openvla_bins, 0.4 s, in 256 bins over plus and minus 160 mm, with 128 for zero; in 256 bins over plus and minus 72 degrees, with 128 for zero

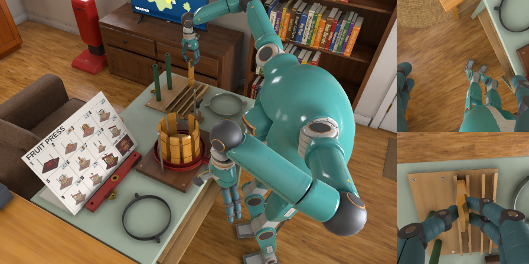R -39 -365 1735, 4 72 69, 88 31 -37, 5, tips 0 -11 145, 12 10 146, -12 11 146. L 58 172 898, -1 70 72, -47 -64 61, 126, tips 0 75 145, 12 -74 147, -12 -74 147. Base. Camera 1129, 0 -70 -71

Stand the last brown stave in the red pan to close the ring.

123 123 91 128 119 118 0 128 128 128 128 128 128 128 128 128 128 128 128 128 128 128 255 128 128 128 128 128 128 128 128 128 128 128 128
